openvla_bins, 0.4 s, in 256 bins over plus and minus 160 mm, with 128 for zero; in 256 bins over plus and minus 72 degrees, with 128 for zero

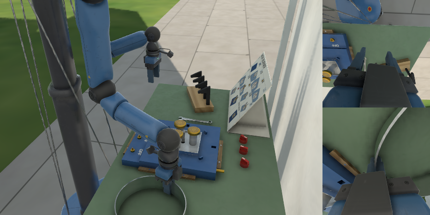R 27 294 966, 2 86 52, -56 44 -70, 6. L -39 -155 1384, 1 85 52, 38 -49 78, 61. Base. Camera 768, -1 -85 -52

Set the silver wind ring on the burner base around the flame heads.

131 78 122 128 111 118 0 128 128 128 128 128 128 165 128 128 128
